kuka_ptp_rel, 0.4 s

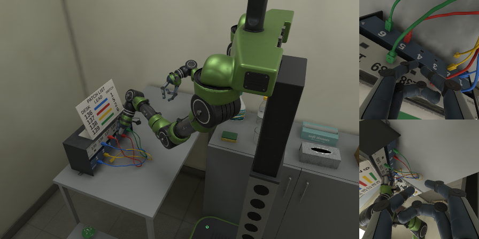R joints 38 12 102 79 -97 142, 510 -311 1133, 11 70 -71, -76 -40 -51, 0, tips 0 -18 145, 12 20 147, -12 -21 97. L joints -31 35 65 -37 -107 -29, 678 -23 1043, 54 1 -84, -40 88 -25, 0, tips 0 11 145, 12 -10 147, -12 22 97. Torso joints 775. Base. Camera -89 918 1998, 31 -74 -60, -92 -39 0

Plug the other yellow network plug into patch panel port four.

R: PTP_REL {A1 0.01, A2 -0.03, A3 0.06, A4 0.01, A5 -0.01, A6 0.02}
R: GRIP(0.5)
L: PTP_REL {A1 0.18, A2 0.64, A3 -1.08, A4 0.06, A5 0.47, A6 0.14}
